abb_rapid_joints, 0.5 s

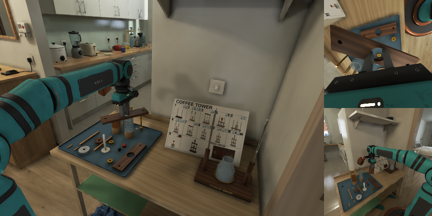R joints 19 -10 101 -1 88 -82, 533 -163 263, 2 -2 -100, -89 45 -2, 25. Base. Camera -217 -338 676, 90 -1 -44, 1 -100 4
MoveAbsJ [18.6,-9.8,100.9,-0.9,87.5,-82.1], vmax, fine, tool0;
g_MoveTo 25.1;
Set_base [0.0,0.0,0.0];

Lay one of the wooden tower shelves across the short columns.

MoveAbsJ [32.2,-7.1,91.8,-2.1,93.6,-83.0], vmax, fine, tool0;
g_MoveTo 32.0;
Set_base [0.0,0.1,0.0];
